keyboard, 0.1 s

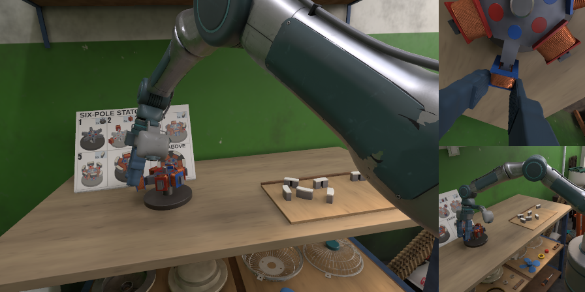R -257 255 600, -31 93 -17, 43 -2 -90, 32. Base. Camera 344, -1 27 96, 100 5 0

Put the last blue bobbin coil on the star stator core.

> d5 w2 x32
